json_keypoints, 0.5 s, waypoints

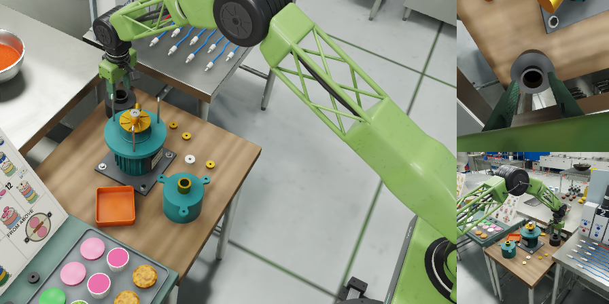R 1070 -139 85, 0 0 -100, 8 100 0, 55. Base. Camera 417 723 1190, 19 -59 -78, -88 -45 12
{"arm": {"points": [1070.2, -139.0, 204.7, 1066.7, -176.1, 84.6, 1072.8, -101.3, 84.8]}, "base": [0.0, 0.0, 0.000]}

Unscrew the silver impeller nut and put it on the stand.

{"arm": {"points": [1018.2, -89.9, 344.6, 1003.1, -113.3, 224.5, 1032.1, -65.4, 224.6]}, "base": [0.0, -0.1, 0.000]}
